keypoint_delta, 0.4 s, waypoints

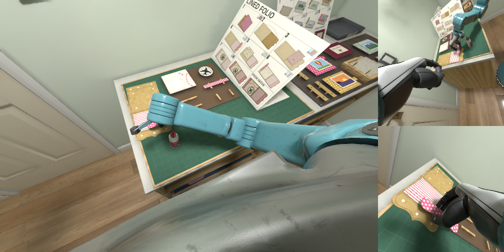R -115 476 301, -1 100 0, -34 0 94, 22, tips 15 27 124, 21 64 125, 4 65 125. L -436 236 72, 0 100 0, -51 0 -86, 0, tips 32 -78 94, 29 -110 121, 5 -40 64. Base. Camera 531, 0 86 50, 100 0 0

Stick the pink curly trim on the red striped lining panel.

R455512473496501503500501495t500501499i500499500m500499499 L500500500501500500501500500t500500500i500500500m500500500
